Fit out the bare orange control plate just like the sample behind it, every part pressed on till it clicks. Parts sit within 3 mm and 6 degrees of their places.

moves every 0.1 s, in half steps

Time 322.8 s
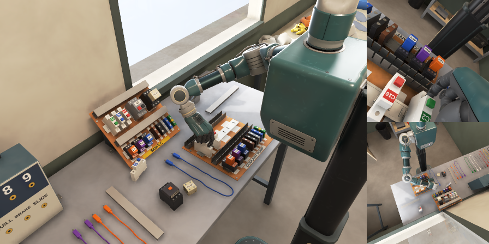C541 R520704459501600500576499435024t514520624i516574625m506545562r490543555l478542551e571628487

R504530500
R504532500
R505538498
R498500499500500500500
hold
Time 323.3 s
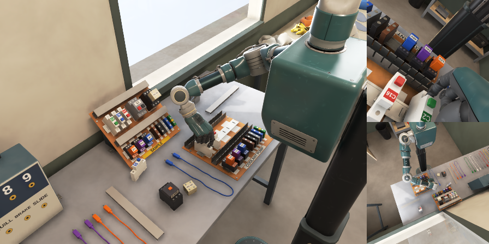C541 R520704459501600500576499435024t514520624i516575625m506545562r490543555l478542551e571628487

hold
hold
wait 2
Rt501510498i500488498
R501502498t500502500i500498500
R501500498t500499500i500501500
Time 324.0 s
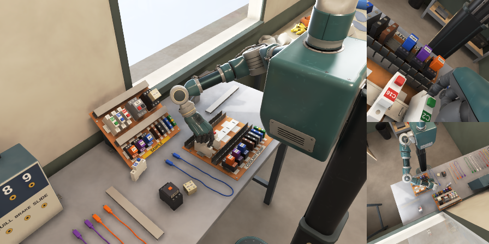C541 R520704459501600499576499435024t514521624i516576625m506545562r490543555l478542551e571628487

R501498498t500499500i500501500
R501488498t500498500i500501500
R499476497t500497500i500502500
R490460493500506500500t500494500i500504500m500499503r500498502l500499502
R476454486500514500500t501494500i500504500m500498507r500499503
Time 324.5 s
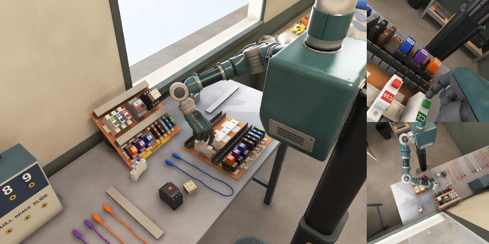C541 R519699459501600499575499433030t514517624i516580625m506545563r490542556l478542551e572627489

R449466476500530500500i499502500m500499508r500498507l501498506
R423484466500546500500i499499500m500499507l500499503
R404496459500558500500m500500505l501498504e452508471
R397500455500562500500r500500502l501498503e449506467
R394500456502564501500m500500502r500500502l501499503
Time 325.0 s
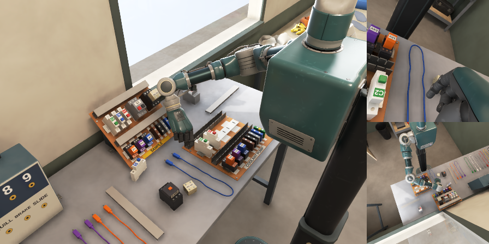C541 R499695451501600499542499409034t515513624i515581625m506543573r490540563l479539557e562627483

R395500455502566501500r500500502
R395500455501566503500r500500502
R395500455501564503500l500500501
R394500456501564503500
R399500456501562503500e454496458
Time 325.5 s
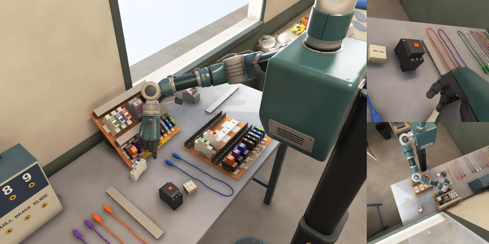C541 R472695440501600500485500401034t515513624i515581625m506543574r490540566l479539559e550630472

R413500463501554503500
R430498471503542504500
R456500481502526501500
R478500490502514501500
hold
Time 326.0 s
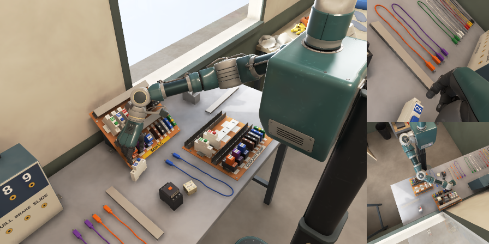C541 R456695433501600500454501411034t515513624i515581625m506543574r490540566l479539560e543628465

R502500496
hold
hold
R501504498
R501512498
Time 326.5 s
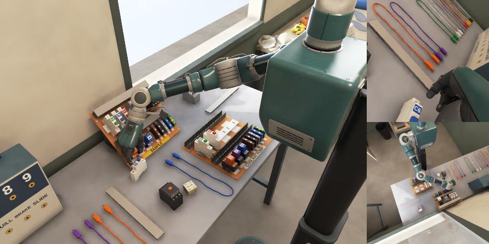C541 R456695433500600501453501411034t515513624i515581625m506543574r490540566l479539560e543629465

R501524498
R503532499499502502500
R503534499e494506488
R503530499e489496490
R501520498e488492492
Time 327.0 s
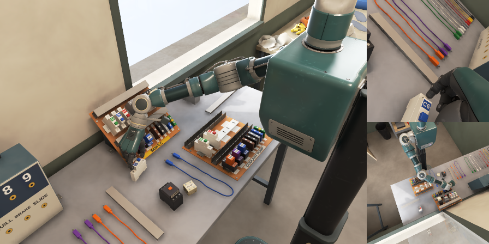C541 R456703433500600500453500412034t515513624i515581625m506543574r490540566l479539560e542630462

R502510496e491496496
hold
R501500498
hold
hold
Rt500503500i500497500
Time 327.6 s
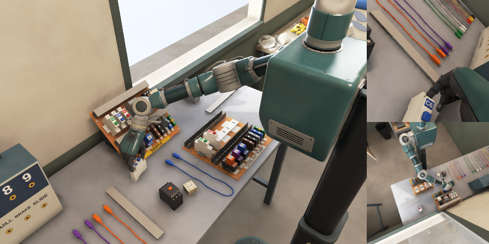C541 R456705433500600500453500412034t515513624i515581625m506543574r490540566l479539560e541629462

R501500498t500505500i500495500
Ri500495500
Rt500504500i500495500
Rt500504500i500494500
Ri500499500
Rt501505500i501494499
R503498499t501511498i502488497m500500497r500500497l500501498
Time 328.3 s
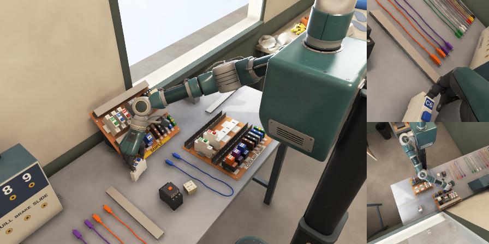C541 R456705433500600500453500412025t515518624i515575625m506543574r490540566l479539559e541629462

R508488502502504501500t501516497i502482496l501500497
R517472506502510501500t501516497m500500497l501500497
R533448514500524500500t501518496i501483496m500500497r500500497l501501497
R548430521500534500500m500500497l501500497
R563418526500544500500m500500497r500500497l500500498
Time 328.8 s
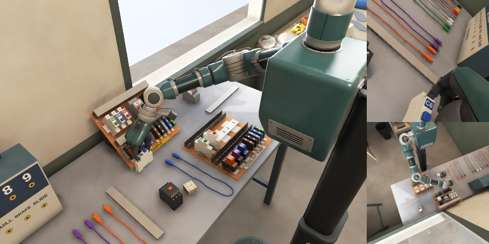C541 R463694437500600502437501422024t515519624i514573625m506543568r491540561l480539555e551627475

R575410529498554499500m500500497r500500497l500500498
R585414531498562499500
R589426531498564499500m500500497r499501498l500501498
R589448531498566499500
R587474532498566499500
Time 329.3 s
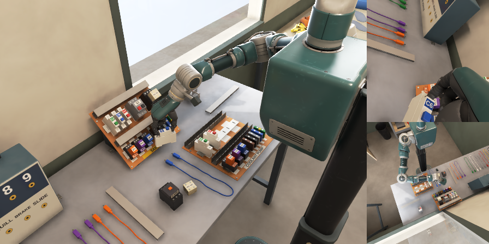C541 R486675447500600501405500468024t515519624i514573625m506543564r490541558l479540552e577620495

R587494535500566500500m500501498r500501499l500501499
R587500537500566500500
R587500537500566500500
R587500535501566498500i503483497m500501499r500501499l500501499e577512497
R587500535501566498500e569506495
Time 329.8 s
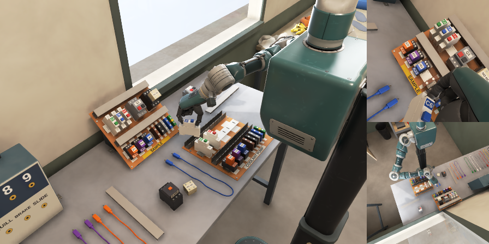C541 R509675458500600501404499527025t515519624i515573625m506545562r490542557l478542551e601625495

R585502536501566498500e563508493
R578512532500558500500e556508489
R561532525501546498500e545512488
R541558515499532497500e532518484
R522582506499518497500e520526481
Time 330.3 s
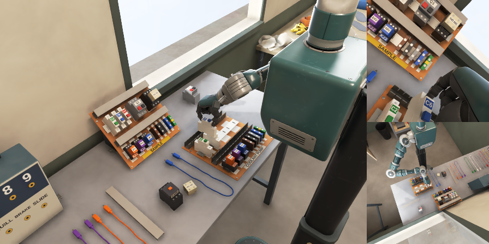C541 R525683465500600501423500564025t515519624i515574625m506545562r490542556l478542551e614628493

R510590502501508498500e511526481
R503582499e504524482
R501562498e502518487
R502536496
R500516496
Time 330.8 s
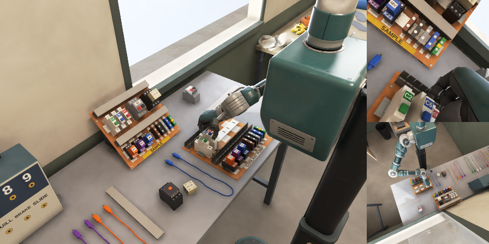C541 R526700465501600501424500565025t515519624i515574625m506545562r490542556l478542551e615633489

hold
hold
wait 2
Ri502481496r500501499
R501500498499500502500
R500502496498502504500
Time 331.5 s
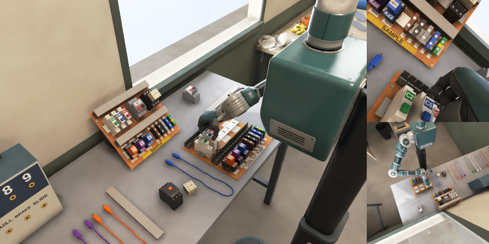C541 R526700465500600501424500565025t515519624i515573626m506545562r490543556l478542551e615634488

R500506496
R500508496
R501510498
R501512498
R504512497
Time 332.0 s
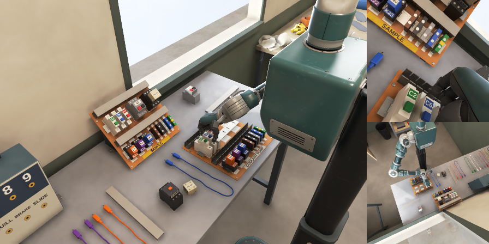C541 R526703465499600501425499566025t515519624i515573626m506545562r490543555l478542551e616635487

R504510497t502519496
R505514498
R505518498
R506520496
R508524497
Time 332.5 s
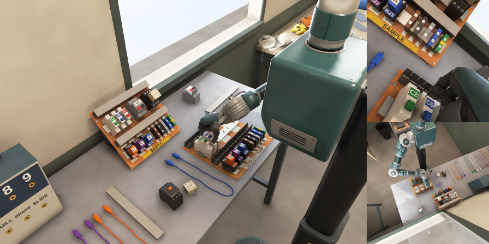C541 R526704465498600501425498566024t515519624i515573625m506545562r490543555l478542551e616635487

R508530497
R508532497
R508534497
R507538499
R497500501500500500500
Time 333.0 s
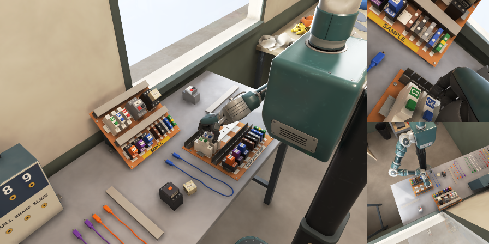C541 R526704465498600500425498566024t515520623i515574625m506545562r490543555l478542551e616635487

hold
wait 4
Rt501518497i502484496
Rt501509499i501492499
Rt500499500i500501500
R501502498
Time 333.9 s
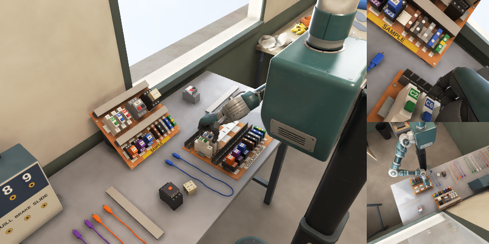C541 R525704465498600500425498566027t515517624i515573626m506545562r490543555l478542551e616635487

R501498498t500499500i500502500
R501486498t500499500i500502500
R499472497t500497500i500503500
R500466496t500497500
R500468496
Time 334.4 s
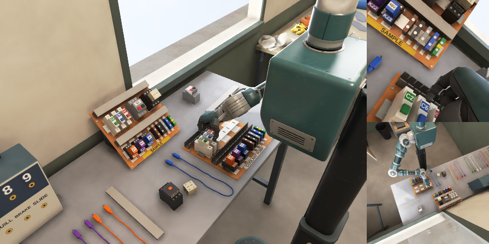C541 R525700465498600501425498566032t515514624i515577626m506545562r490543555l478542551e617634488

R501478498t500501500i500502500m500499505r500498504l500498504
Rm500498507r500499503l500499503
Rm500499509r500498507l501498506
R500500496m500500506r500499504l500500503
Rm500500504l500499502
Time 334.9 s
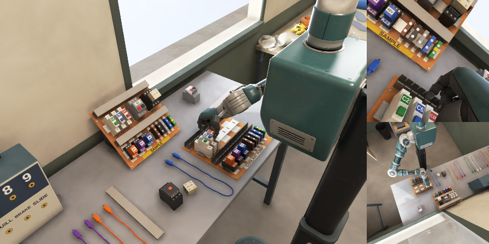C541 R525697465498600501425498566031t515514624i515578626m506543571r490541562l478540556e617633488

Rt500497501i501505501m500500507r500500502l500499500
Rt500489501i503513501m499504523l501499500
Rt500480500i505520500m499527544r500500502l501500501
Rt500478498i506519498m500552545r500500502l501500502
Rt500483498i506515498m501553528
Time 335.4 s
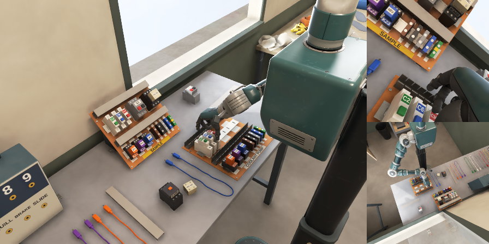C541 R525697465498600501425498566071t515496625i520598626m505566617r490541564l479539557e617633488

Rm501539508r500500502l500500502
Rm501518500
hold
hold
Rm500501500
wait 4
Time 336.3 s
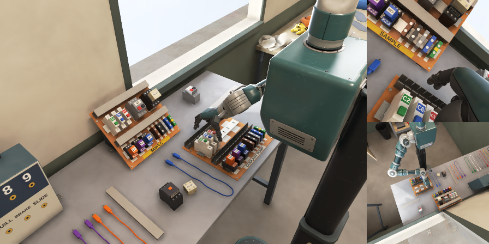C541 R525697465498600501425498566096t515487623i524606624m506606625r490541566l479539559e617633488

R493500492500496500500t500510501i500490501m500494500
R484500482500490500500t500516501i500485501m500489500
R462500458500476500500t500516501i500485501m500488500e463506503
R441500434501462498500t500513500i500488500m500488500e440512500
R421498418501452498500t500513500i500488500m500488500e422516496
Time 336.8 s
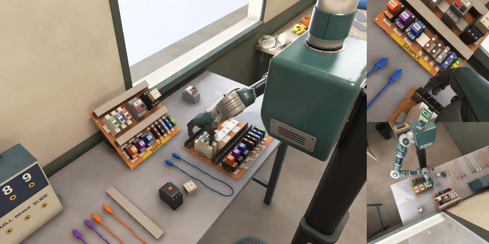C541 R516697455499600500413499549067t515507624i524587625m506591625r490541566l479539559e609635488

R414500410500448500500t500514500i500488500m500488500e415516493
R413500408500446500500t500511500i500489500m500488500e407510491
R413498408502446501500t500503500i500495500m500489500e401504489
R411498407502444501500t500502500i500497500m500495500e397496484
R412498405500444500500t500498500e394488481
